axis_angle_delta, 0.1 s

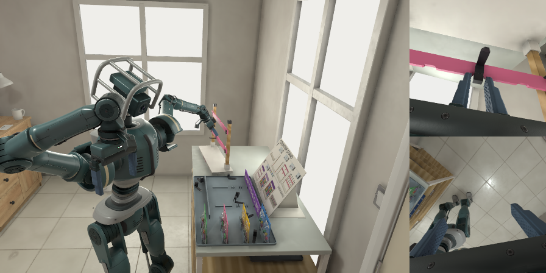R 333 -338 509, 1 0 -100, 0 -100 0, 110. L -2 832 185, 39 39 -84, -70 72 1, 24. Base. Camera 886 -804 933, -47 79 -38, 85 52 3

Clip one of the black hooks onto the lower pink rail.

left position: 0.0 0.0 0.0; rotation: -0.76 0.56 -0.34 0.1; gripper: 2.6
base: 0.0 0.0 0.0
